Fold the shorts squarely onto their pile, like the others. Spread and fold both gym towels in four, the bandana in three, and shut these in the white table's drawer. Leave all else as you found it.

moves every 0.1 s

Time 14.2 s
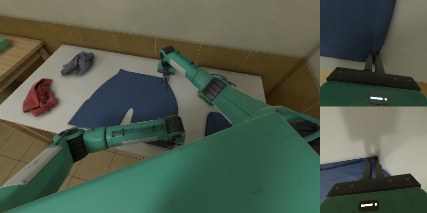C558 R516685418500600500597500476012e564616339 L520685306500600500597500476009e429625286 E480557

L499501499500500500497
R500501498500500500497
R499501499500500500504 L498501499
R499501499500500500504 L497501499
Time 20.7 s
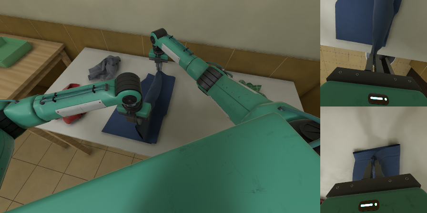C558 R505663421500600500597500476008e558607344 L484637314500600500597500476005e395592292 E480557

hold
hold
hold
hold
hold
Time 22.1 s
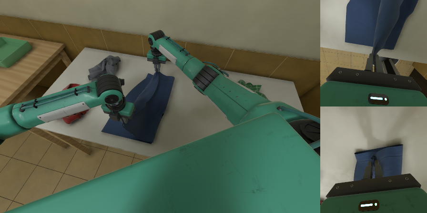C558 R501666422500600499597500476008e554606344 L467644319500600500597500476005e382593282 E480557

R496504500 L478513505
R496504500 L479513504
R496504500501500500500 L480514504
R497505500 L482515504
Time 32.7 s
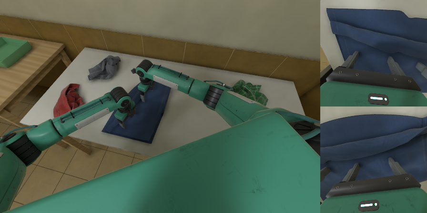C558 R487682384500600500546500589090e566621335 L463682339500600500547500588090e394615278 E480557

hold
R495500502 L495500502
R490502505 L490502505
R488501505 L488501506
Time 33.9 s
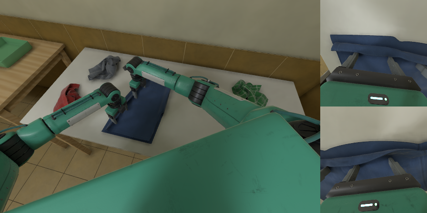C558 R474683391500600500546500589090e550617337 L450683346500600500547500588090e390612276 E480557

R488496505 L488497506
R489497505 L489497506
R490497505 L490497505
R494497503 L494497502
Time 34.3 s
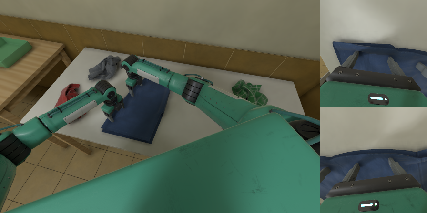C558 R469682393500600500546500589090e543614337 L445682349500600500546500589090e389611276 E480557

L498498500
hold
hold
hold
hold
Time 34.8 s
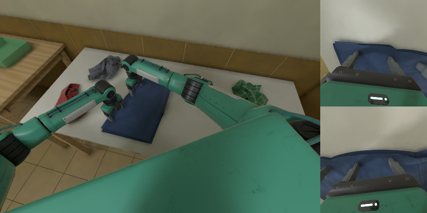C558 R469682393500600500546500589090e543614337 L445682349500600500547500588090e389611276 E480557

R498482499500500500494 L497483500500507500494e494488504
R497466499 L494467500500515500500
R498463499 L493463501500518500494
R500471499500500500494 L493471501500518500500
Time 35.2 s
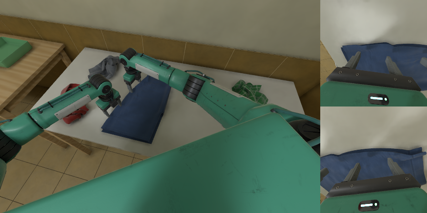C558 R468671393500600500546500589084e544611339 L443671349500600500562500579078e385604277 E480557

R500480501500497500500 L492479503500518500494
R500488502500494500494 L491486504499517500500
R500492501500493500500 L490489506499517500494
R501493501500493500494 L489490508500518500500
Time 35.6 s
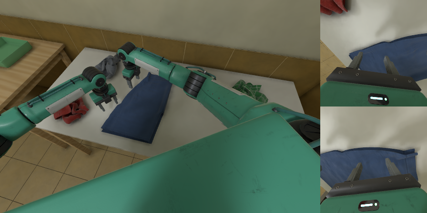C558 R467665394500600500540500592072e545609341 L439664352500600500581500559066e382599278 E480557

R501493502500493500500 L489491509500518500494
R501494502500492500494 L490492509500517500500
R500495503500492500500e497491504 L489492511500517501495e501488507
R500495503501493500495 L489493513500518501500
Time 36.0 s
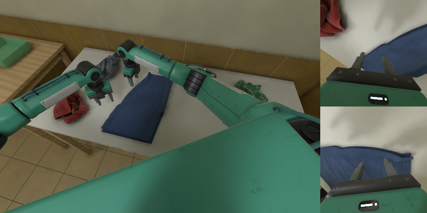C558 R467663396500600500529500596060e544606343 L434661356500600500593500536055e381595280 E480557

R501495503501493500500 L489493514500518500500
R501496503500492500500 L490495513500517500500
R501496503500492500500 L491495513501517500500
R500497503500493500500 L493496514501518500500
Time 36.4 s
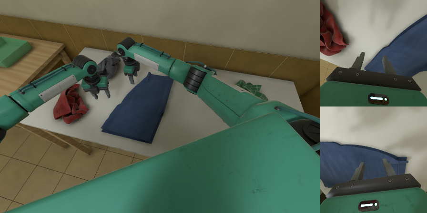C558 R467661397500600500518500598055e544604343 L429659363500600500600500509055e382592282 E480557

R500497503500493500500 L494497513500518500500
R500497502500492500500 L495498512500517500500
R501498502500492500500 L497498512500517500500
R501498503500493500500 L498498512500517501500
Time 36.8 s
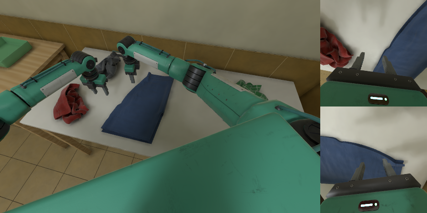C558 R467661399500600500506500600055e543603344 L426658369501600500598499482055e385590286 E480557

R500497503500493500500 L499498512500518501500
R500497502500493500500 L499499511500518500500e511494511
R500498502500493500500 L499500511500518500500
R500498502500493500500 L499499511501517500500
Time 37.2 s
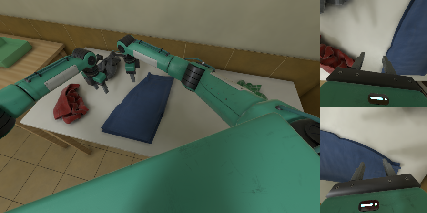C558 R467660401500600500495500600055e542601344 L426658374500600499590500456055e389588290 E480557

R500498502501493500500 L499499511501517500500
R500498502501493500500 L498499511500518500500
R500498502500493500500 L499499511500518500500
R500499502500494500500 L499500511500517500500
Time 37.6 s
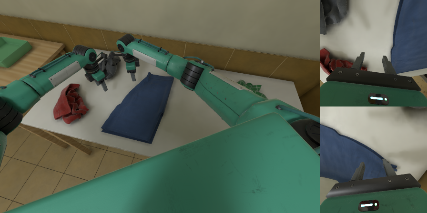C558 R466660402500600500484500599055e540600345 L425658380500600500575499434055e393587293 E480557

R500498502500493500500 L499500511500517500500
R500498502500493500500 L499500510501517500500
R499498502500493501500 L500500510501518500500
R499498502500493501500 L499500510500518501500
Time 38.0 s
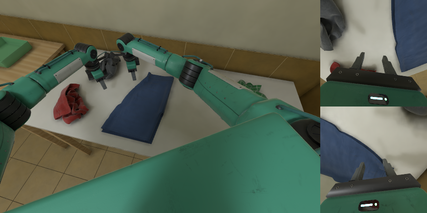C558 R466660403500600500474500597055e539599345 L424659385501600500554500416055e398587296 E480557

R500498502500493500500 L500500510500517501500
R500499502500494500500 L499500510500516500500
R500499500501496500500 L500500506501510500500
hold
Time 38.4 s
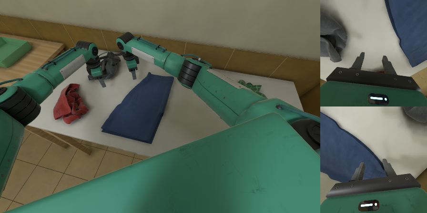C558 R465660405500600500465500594055e538598345 L424660389500600500535500406055e404586299 E480557

R501499498500500500500
L500498498500500500500
hold
hold
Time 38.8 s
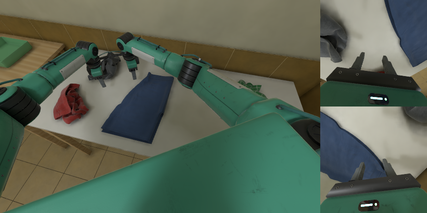C558 R466660405500600500465500594055e538598345 L424660389500600500534500406055e404586299 E480557

hold
B501504493
B504512481
B507520467
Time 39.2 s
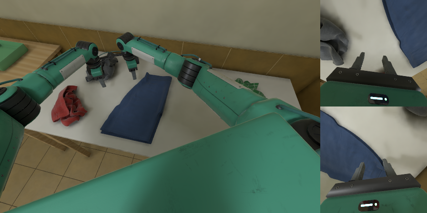C558 R465659405500600500465500594055e536598345 L423659390500600500534500406055e403586298 E480557

B509527456
B512533446
B514538437
B516541430
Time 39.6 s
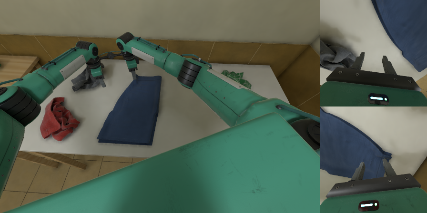C558 R466660405500600500465500594055e537598346 L424660390500600500535500406055e404586297 E480557

B516542428
B517543426
R501499499 B516543428
B515541432
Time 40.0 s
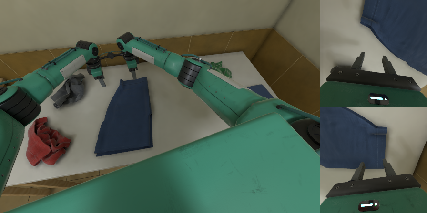C558 R466660405500600500465500594055e537598346 L424660389500600500535500406055e404586297 E480557

B513536440
B511530448
B509524459
B506517471
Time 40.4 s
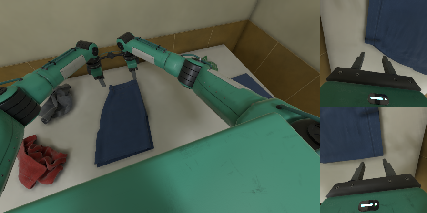C558 R466660405500600500465500594055e538598345 L424660389500600500535500406055e404586298 E480557

B503509484
hold
hold
hold
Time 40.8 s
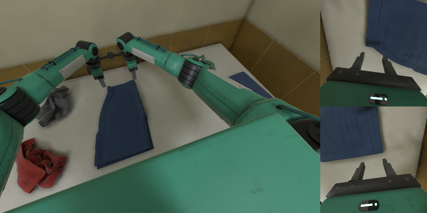C558 R466660405500600500465500594055e538598345 L424659389500600500535500406055e403586299 E480557

hold
hold
hold
hold
hold
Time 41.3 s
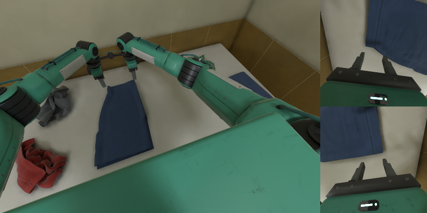C558 R466660405500600500465500594055e538598345 L424660389500600500535500406055e404586299 E480557

hold
E509499
E532496
E559492
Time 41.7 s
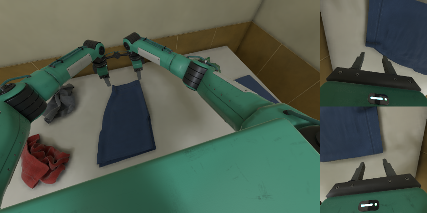C557 R478660407500600500472500596055e546598342 L435660395500600500528500404055e409586306 E484557

E575489
E568490
E544494
hold
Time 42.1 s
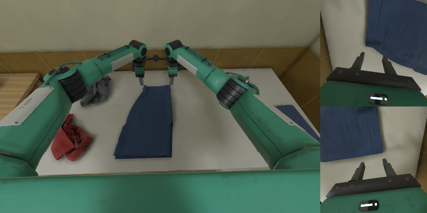C555 R525660408500600500498500600055e573599328 L480660407500600500502500400055e431587329 E499555

hold
hold
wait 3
R500500498 L500500498
R500505498e495505501 L500505498e506507500
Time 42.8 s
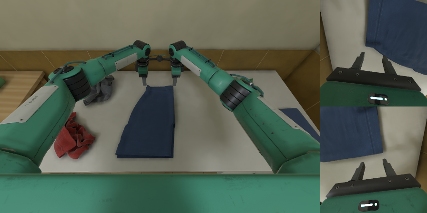C555 R528661407500600500500500600055e575599326 L483661408500600500500500400055e433587330 E500554

R500513498e495513501 L500514498e506516500
R500520499e494519501 L500520499e507521500
R500522499e494520501 L500522499e507522500
R500520499e495519501 L500520499e506521500
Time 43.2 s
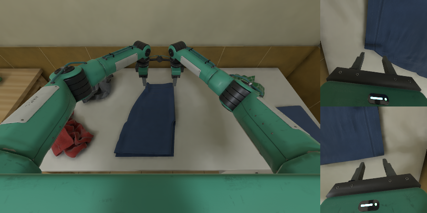C555 R527661407500600500500500600055e574599326 L483662408500600500500500400055e433587330 E500554

R500514498e496516502 L500513498e504518501
L500504498
hold
hold
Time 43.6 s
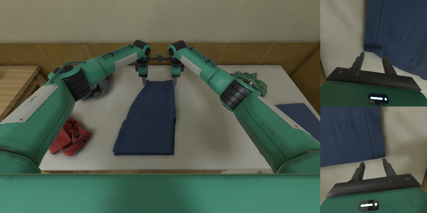C555 R527660407500600500500500600055e575598326 L483660407500600500500500400055e433587330 E500554

hold
R501500499
R500500499
R497502500 L505501500
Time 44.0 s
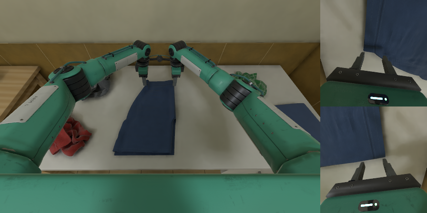C555 R527661408500600500500500600055e575598327 L483661407500600500500500400055e433587330 E500554

R495504501 L510504501
R495505502 L511506501
R495506502 L510506501
R495506501 L509506500
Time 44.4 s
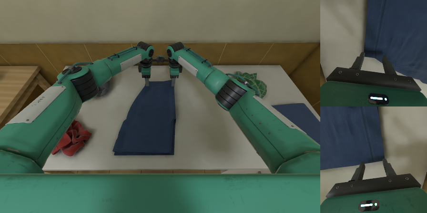C555 R525663409500600500500500600055e570598327 L487663409500600500500500400055e439588330 E500554

R495507500 L508507500
R497508500 L505508499
R498508499 L504508498
R498509498 L503509498
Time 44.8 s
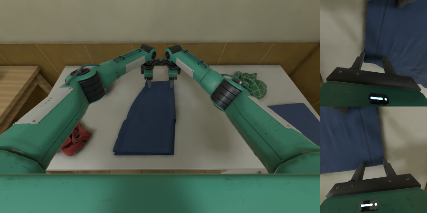C555 R524667410500600500500500600055e566598327 L490667409500600500500500400055e445590330 E500554

R499510498 L503510498
R499511498 L501511499
R500510498 L500510498
R500505498 L500505497
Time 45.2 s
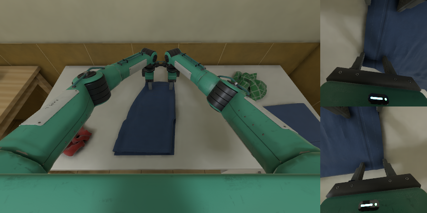C555 R523672410500600500500500600055e563599326 L491672409500600500500500400055e449592329 E500554

R501502498
hold
hold
R501502497500500500497 L500501497500500500497
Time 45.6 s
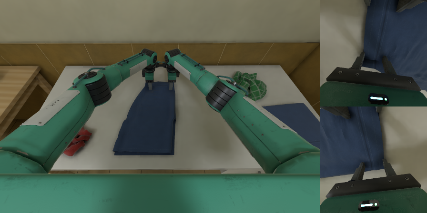C555 R523672410500600500500500600055e562599327 L491672410500600500500500400055e449592329 E500554

R501502496500500500508
R501502496500500500497 L500501496
R502502496 L500501495500500500496
R502502496501500500497 L499501495500500500508
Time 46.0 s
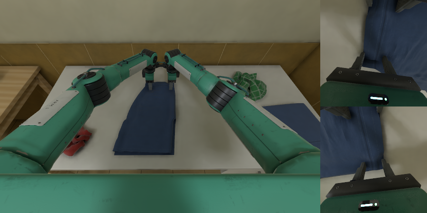C555 R523672409500600499500501600049e563599327 L491672409500600501500501400055e448592329 E500554

R501502496 L499501495
R501502496500500500497 L500501495499500500497
R501502495 L500501495
R501502496500500500497 L499501496500500500497
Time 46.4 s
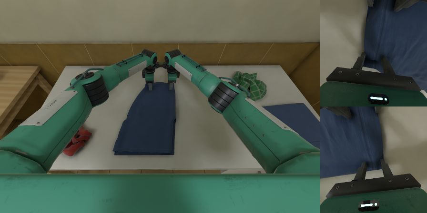C555 R523672408500600500499500600043e565600326 L491672408500600500500500400050e447592329 E500554

R501502496 L499501496
R501502495501500500497 L499501495500500500497
R501502495 L500501495
R501502495500500500497 L500501495500500500497
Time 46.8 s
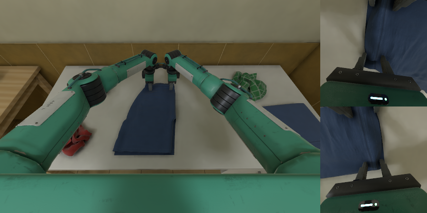C555 R523672407500600501499499600037e567602326 L491672407500600501500501400044e444593329 E500554

R501502495 L499501495
R501502495500500500497 L499501495499500500497
R501502495
R501502495500500500497 L500501496500500500497
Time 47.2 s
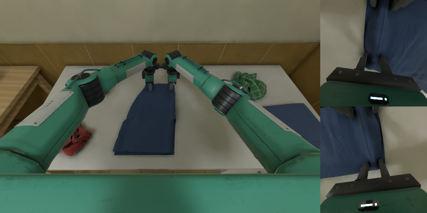C555 R523672406500600501499499600032e568603325 L491672406500600500500500400039e443593329 E500554

L499501495
R501502497499501500497 L499501496500500500497
R501502497
R501502498500500500497 L499501498499500500497
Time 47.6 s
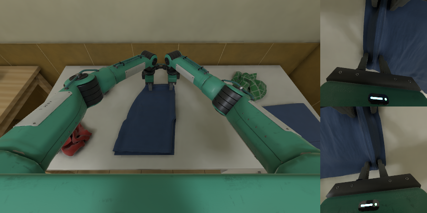C555 R523672406500600500500500600026e569603325 L491672405500600501500501400033e442593329 E500554

hold
R501502498500500500497 L500501498500499500497
hold
R501502498500500500497 L499501498500500501497
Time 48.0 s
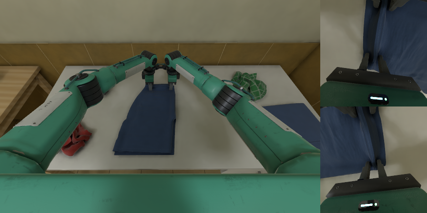C555 R523672406500600500499500600021e569603325 L491672405500600500500500400028e442593329 E500554

hold
R501502498500500500493 L499501498500500500493
hold
R501502497500501499495 L499502497500500500493
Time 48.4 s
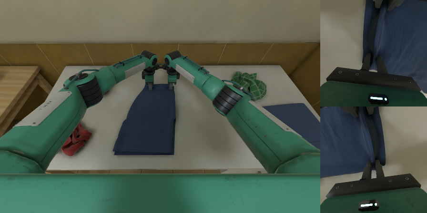C555 R523672406500600500499500600013e569603325 L491672405500600501500501400020e441593329 E500554

hold
R502502496 L499501497499500500495
L499501496
R502501496499500500496 L499502496500500500497
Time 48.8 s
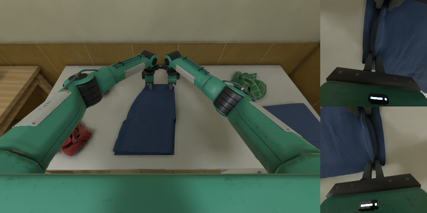C555 R523672405500600501500499600011e570604325 L491672405500600500500500400010e441593329 E500554

R501501496 L499501496
hold
R501501497500500500500 L499502497499500501497
hold
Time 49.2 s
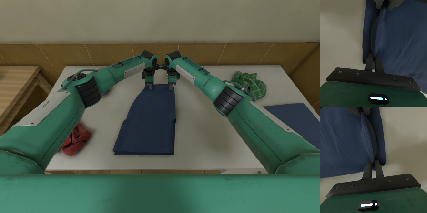C555 R523672404500600500500500600011e571604325 L491672404500600500500500400007e440593329 E500554

hold
L498501501500500500540
L498501505500500500540
L499500507500500500540
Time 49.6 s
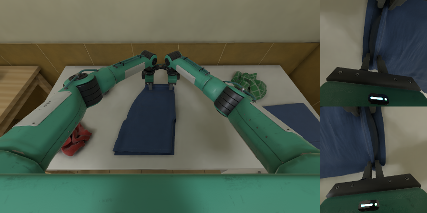C555 R523672404500600500500500600011e571604325 L491672406500600500500500400033e442593329 E500554

L501498508500500500532
R501501498 L500498507
L500498506
L499496504
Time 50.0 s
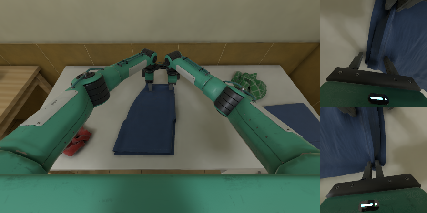C555 R523672404500600500500500600011e570604325 L491672409500600500500500400065e449592329 E500554

L500494502
L500491501
L500490500
L499493499
